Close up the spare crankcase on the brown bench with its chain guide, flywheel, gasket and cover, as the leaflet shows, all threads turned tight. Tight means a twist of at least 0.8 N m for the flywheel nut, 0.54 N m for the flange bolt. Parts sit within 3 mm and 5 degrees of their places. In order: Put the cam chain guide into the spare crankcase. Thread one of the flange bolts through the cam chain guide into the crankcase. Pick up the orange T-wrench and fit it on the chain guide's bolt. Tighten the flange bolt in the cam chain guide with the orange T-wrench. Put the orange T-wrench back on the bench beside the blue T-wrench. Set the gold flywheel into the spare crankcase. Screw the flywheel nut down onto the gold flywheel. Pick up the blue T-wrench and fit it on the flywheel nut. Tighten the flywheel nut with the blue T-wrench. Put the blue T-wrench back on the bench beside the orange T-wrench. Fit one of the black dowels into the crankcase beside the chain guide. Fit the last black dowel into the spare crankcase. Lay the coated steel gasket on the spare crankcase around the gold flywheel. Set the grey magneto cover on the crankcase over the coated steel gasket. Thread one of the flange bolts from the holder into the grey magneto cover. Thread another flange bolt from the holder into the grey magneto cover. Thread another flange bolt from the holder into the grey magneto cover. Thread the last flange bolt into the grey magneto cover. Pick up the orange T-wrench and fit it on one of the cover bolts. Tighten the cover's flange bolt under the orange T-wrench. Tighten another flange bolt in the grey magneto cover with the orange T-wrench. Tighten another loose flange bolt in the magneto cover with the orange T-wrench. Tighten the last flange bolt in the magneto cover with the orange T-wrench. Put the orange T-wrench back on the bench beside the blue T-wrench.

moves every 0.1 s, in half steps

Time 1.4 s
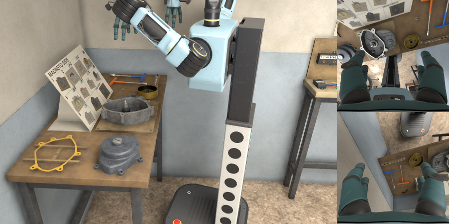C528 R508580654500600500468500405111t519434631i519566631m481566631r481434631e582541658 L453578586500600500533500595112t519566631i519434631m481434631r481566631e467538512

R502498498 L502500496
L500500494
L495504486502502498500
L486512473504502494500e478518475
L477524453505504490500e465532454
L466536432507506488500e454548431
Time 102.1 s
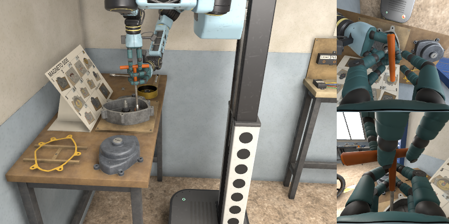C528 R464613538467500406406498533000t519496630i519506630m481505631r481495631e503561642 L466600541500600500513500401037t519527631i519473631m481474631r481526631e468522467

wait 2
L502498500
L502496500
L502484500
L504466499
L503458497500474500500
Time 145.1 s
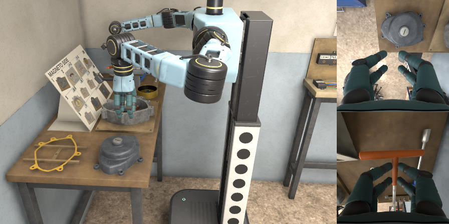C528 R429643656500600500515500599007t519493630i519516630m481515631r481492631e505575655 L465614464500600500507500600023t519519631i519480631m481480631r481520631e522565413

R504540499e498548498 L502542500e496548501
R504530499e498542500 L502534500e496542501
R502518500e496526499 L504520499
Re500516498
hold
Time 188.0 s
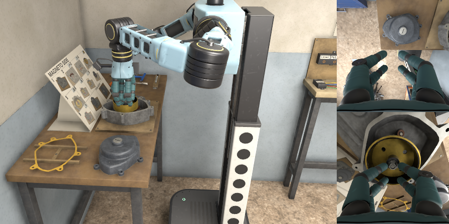C528 R449641545494600494582501442020t518482631i519518631m481518631r481482631e486593617 L465602464500600500507500600023t519519631i519480631m481480631r481520631e522554413

R523498493498352498500
R524498499498352498500
R523498503500352500500m500501500
R522498507500352500500
R521498510500352500500
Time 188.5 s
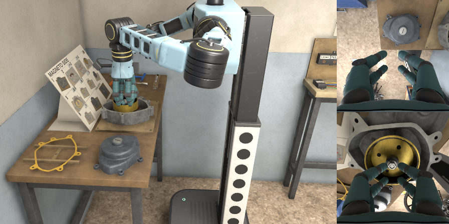C528 R454641545503600492589501546020t518482631i519518631m481518631r481482631e484587619 L465602464500600500507500600023t519519631i519480631m481480631r481520631e522554413

R517498515498352500500
R516500519498350498500
R513498522500350498500
R507498523500352500500
R503498524500352500500
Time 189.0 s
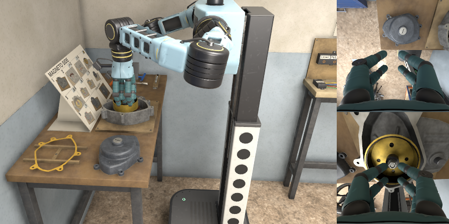C528 R457641548509600500501500600020t518482631i519518631m481519631r481482631e482582619 L465601464500600500507500600023t519519631i519480631m481480631r481520631e522554413

R497500523500352500500
R493500522500352500500
R490500519500352498500
R485498516500350498500
R484498512500350498500
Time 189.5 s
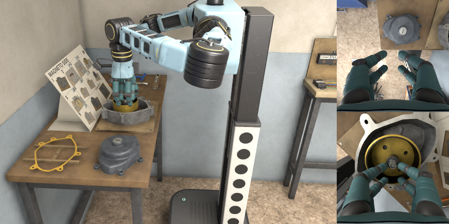C528 R454641552505600508412501547020t518482631i519518631m481519631r481482631e480576619 L465601464500600500507500600023t519519631i519480631m481480631r481520631e522554413

R481498508498352500500
R480498504498352500500
R482498500498352500500
R483498496500360500500
R489498494500400500500
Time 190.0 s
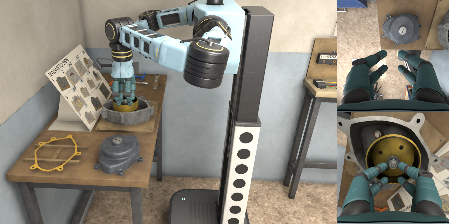C528 R450641552496600508416501446020t518482631i519518631m481519631r481482631e478572619 L465601464500600500507500600023t519519631i519480631m481480631r481520631e522554413

R495500497500446500500t500505500i500495500m500496500r500504500
R500500500
Ri500495500m500496500r500504500
Rt501504500m500496500r500504500
Ri500500499m500496500r500504500
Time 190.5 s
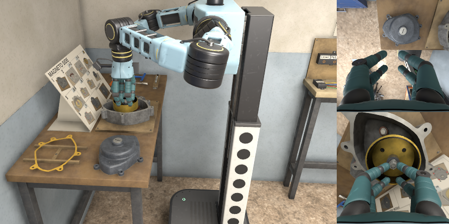C528 R449641552495600507425501434011t518487631i519515632m481514631r481486631e478571619 L465602464500600500507500600023t519519631i519480631m481480631r481520631e522554413

Rt500501500i500497499m500499500r500501500
Rt500505498i500489496m500493497r500507497
Rt500509496i500481493m500487494r500513494
Rt500512494i500478490m500484492r500516492
hold
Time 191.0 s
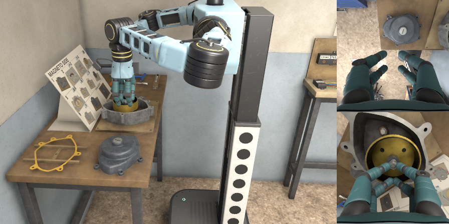C528 R449641552495600507425501434008t519488631i519513631m481506628r481494628e478571619 L465602464500600500507500600023t519519631i519480631m481480631r481520631e522554413

Rt500513495m500489495r500511495
Rt500512495
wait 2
R510498506500548500500
R516498509500596500500
R521498510500634500500
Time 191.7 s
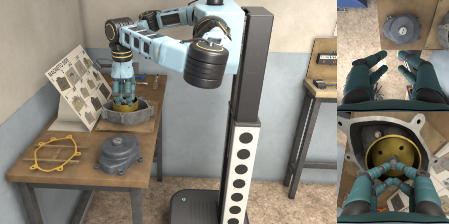C528 R450641552497600508412501452008t518489631i519513631m481506628r481494628e478572619 L465602464500600500507500600023t519519631i519480631m481480631r481520631e522554413

R524498507500644500500e506526501
R525498501502648500500e508530500
R524500497502648500500
R523500493502648500500
R520498489500648502500
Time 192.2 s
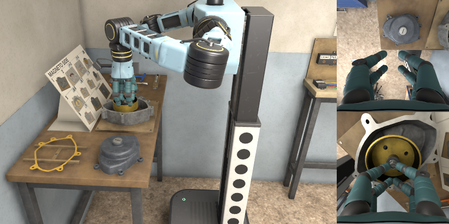C528 R455641552506600507416501554008t518489631i519513631m481506628r481494628e480577619 L465601464500600500507500600023t519519631i519480631m481480631r481520631e522554413

R515498486500650502500
R513500483500650500500
R508498482500650500500
R504500483500648500500
R498500482500648500500
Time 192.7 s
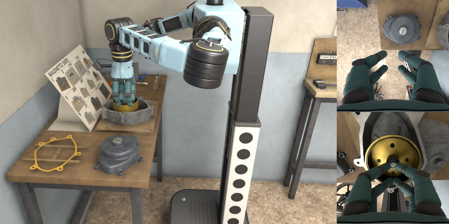C528 R456641547509600498520500598008t518488631i519513631m481506628r481494628e482582619 L465602464500600500507500600023t519519631i519480631m481480631r481520631e522554413

R494498483500648500500
R491498486500650500500
R487498488500650502500
R484500493500650502500
R483500496500648502500
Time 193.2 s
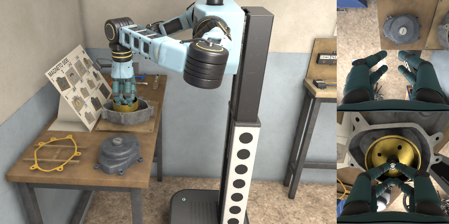C528 R453641544502600491596501527008t518488631i519512631m481506628r481494628e484587619 L465602464500600500507500600023t519519631i519480631m481480631r481520631e522554413

R482498502500648500500
R483498506500648500500e514530489
R484498510500650500500i501481491
R485500514500650502500
R490500519500650502500
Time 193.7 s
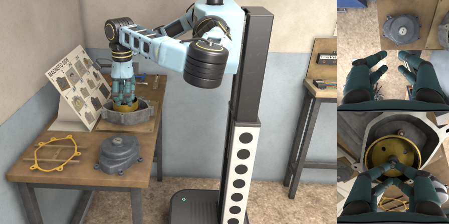C528 R449641545494600493576500435008t518488631i519512631m481506628r481494628e487593617 L465602464500600500507500600023t519519631i519480631m481480631r481520631e522554413

R492498520500642502500
R495498515500600500500
R500498510500554500500t500510496i501485494m500492496r500508496
Rt500503499i500495498m500497499r500503499
Rt500499500i500501500m500501500r500499500
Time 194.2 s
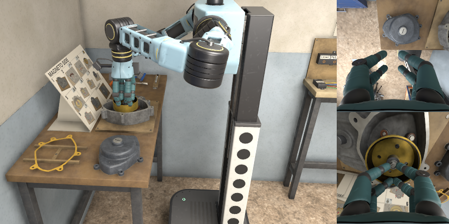C528 R448641548491600499520500402010t518487631i519514631m481506628r481494628e489596615 L465602464500600500507500600023t519519631i519480631m481480631r481520631e522554413

Rt500496500i500503500m500503500r500497500
Rt500495500i500504500m500505500r500495500
Ri500503499
Rm500505501r500495501
Rm500505502r500494502
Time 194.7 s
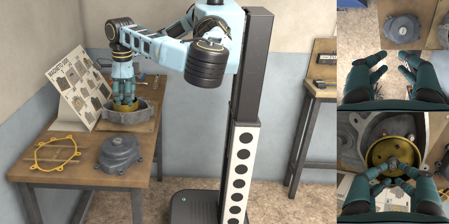C528 R448641548491600499520500402019t518482631i519518631m481512629r481488629e489596615 L465601464500600500507500600023t519519631i519480631m481480631r481520631e522554413

Ri500501500m500506502r500494502
hold
R502500500500492500500m500504501r500497501
R505500495500452500500
R508500488500406500500r500498500
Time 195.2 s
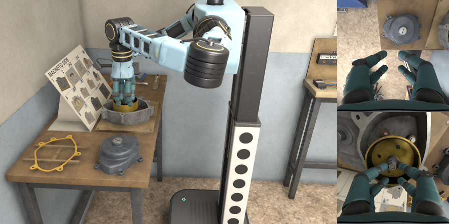C528 R448641547492600497534500406019t518482631i519518631m481518631r481483631e488596615 L465601464500600500507500600023t519519631i519480631m481480631r481520631e522554413

R512498487500370500500t501499500
R515498486500356500500r500499500
R520498489498352500500
R523498493498352500500
R524498499498352500500
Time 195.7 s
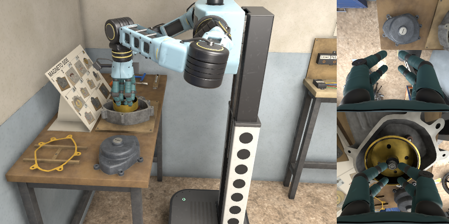C528 R451641544498600491598501482020t519481631i519518631m481518631r481482631e486590618 L465602464500600500507500600023t519519631i519480631m481480631r481520631e522554413

R523498503500352500500
R522500507500352500500
R521498510500350498500
R517498515500350498500
R516498519500352498500
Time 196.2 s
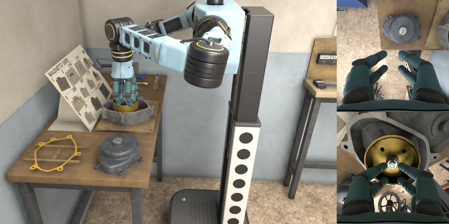C528 R455641545506600494569500572020t519481631i519518631m481518631r481482631e483585619 L465602464500600500507500600023t519519631i519480631m481480631r481520631e522554413

R511498522498352500500
R507498523498352500500
R503500524498352500500
R499500523500352500500
R493500522500352500500
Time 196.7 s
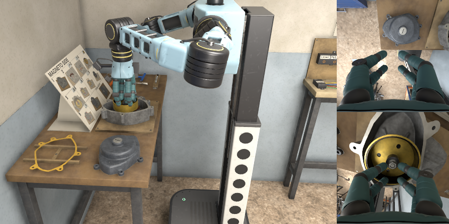C528 R456641550508600503458500591020t519481631i519518631m481518631r481482631e481579619 L465601464500600500507500600023t519519631i519480631m481480631r481520631e522554413

R490498519500350500500
R485498516500350498500
R484498512500352498500
R481498508500352500500
R480498504500352500500
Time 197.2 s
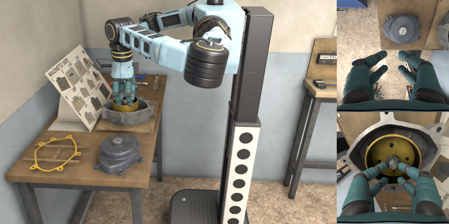C528 R452641553501600509400501505020t519481631i519518631m481518631r481482631e479574619 L465602464500600500507500600023t519519631i519480631m481480631r481520631e522554413

R481498498500352500500
R483500496500360500500
R489500496500400500500
R494498499500446500500t500505500i500496500m500496500r500504500
hold
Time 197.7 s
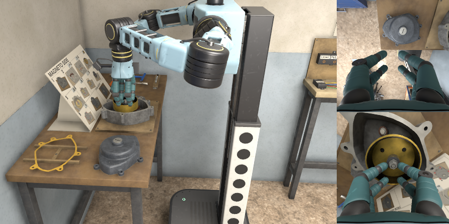C528 R449641552495600508425501434017t519484631i519517631m481517631r481483631e478571618 L465602464500600500507500600023t519519631i519480631m481480631r481520631e522554413

Rt500505500i500496500m500496500r500504500
R502500502t500505500i500496500m500496500r500504500
Ri500501500m500496500r500504500
Rt500502499i500496499m500497499r500503499
Rt500506497i500488495m500491496r500509496
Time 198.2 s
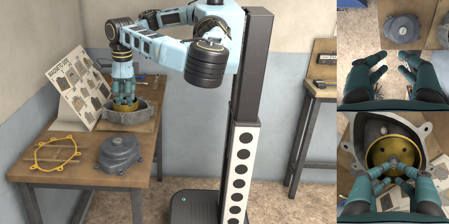C528 R449641552495600507425501434011t519488631i519515631m481511630r481489630e478570618 L465601464500600500507500600023t519519631i519480631m481480631r481520631e522554413

Rt500510495i500481492m500485493r500515493
Rt500511495i500480491m500485493r500515493
Rt500512495i500480491m500488494
hold
hold
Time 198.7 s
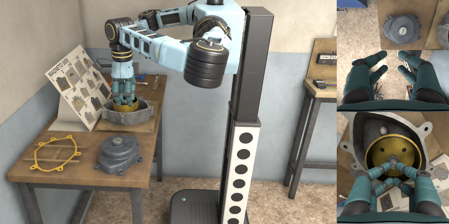C528 R449641552495600507425501434008t519489630i519513631m481506628r481494628e478571618 L465602464500600500507500600023t519519631i519480631m481480631r481520631e522554413

R510498506500548500500
R516498509500596500500
R522498507500634500500e507526503
R524498505500644502500
R525500501500648502500
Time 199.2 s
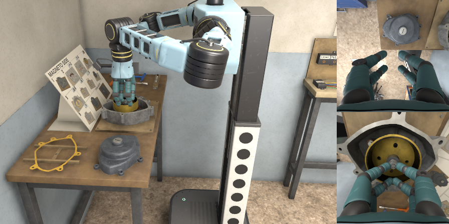C528 R452641553501600509400501503008t519489630i519513631m481506628r481494628e479574619 L465602464500600500507500600023t519519631i519480631m481480631r481520631e522554413

R524500497500648502500
R523500491500648500500
R520498488500648500500
R515498486500650500500
R513498483500650500500
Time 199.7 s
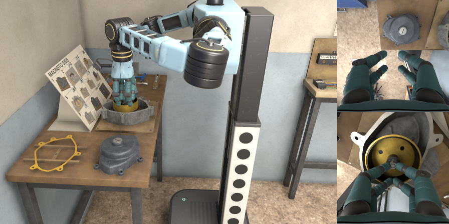C528 R456641550508600503457501590008t519488630i519513631m481506628r481494628e481579619 L465602464500600500507500600023t519519631i519480631m481480631r481520631e522554413

R506498482500650500500
R502500481500648500500
R498500482500648500500
R494500483500648500500
R491500486500650500500
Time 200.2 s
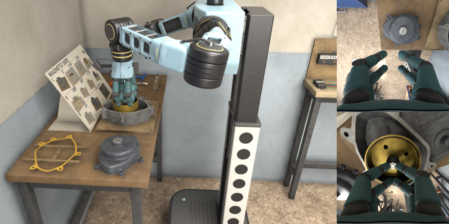C528 R456642545507600494560501580008t519488631i519513630m481506628r481494628e483584619 L465602464500600500507500600023t519519631i519480631m481480631r481520631e522554413

R485498489502650502500
R484500493502650500500
R483500498500648500500e513528493
R482500502500648502500e515530493
R483500508500648502500
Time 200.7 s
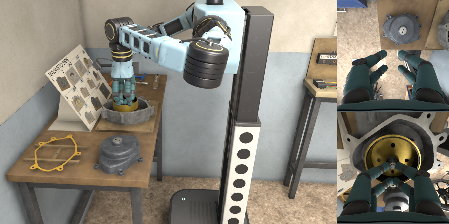C528 R451642544498600491599500484008t519488631i519512630m481505628r481494628e485589618 L465602464500600500507500600023t519519631i519480631m481480631r481520631e522554413

R484500512502650502500
R485498516500650500500
R490498519500650500500
R492498520500642500500
R498500517500600502500
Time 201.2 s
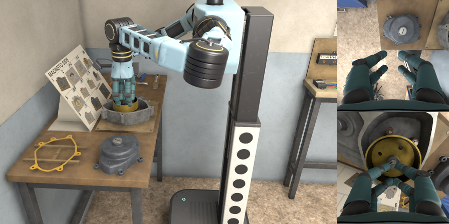C528 R448642547492600497534500406008t519488631i519513631m481505628r481494628e488595616 L465602464500600500507500600023t519519631i519480631m481480631r481520631e522554413

R500500510500554502500t500510496i500486494m500492496r500508496
R503498505t500503499i500495498m500497499r500503499
Rt500499500i500501500m500501500r500499500
Rt500497500i500503500m500503500r500497500
Rt500495500i500504500m500504500r500495500
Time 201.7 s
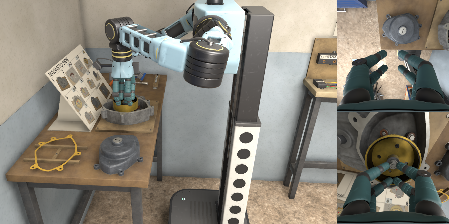C528 R448642548491600499520500402013t519486631i519516631m481508628r481492628e489596616 L465602464500600500507500600023t519519631i519480631m481480631r481520631e522554413

hold
Ri500501500m500505501r500496501
Ri500501500m500506502r500495502
Rt500499500m500507502r500494502
hold
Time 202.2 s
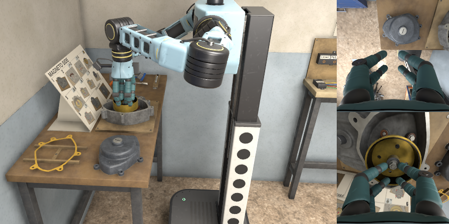C528 R448642548491600499520500402019t519482631i519518631m481514630r481486630e489596616 L465602464500600500507500600023t519519631i519480631m481480631r481520631e522554413

R502500502500492500500m500504501r500496501
R505500495500456500500
R508500490500414500500
R512498487500384500500
R514498487500372500500
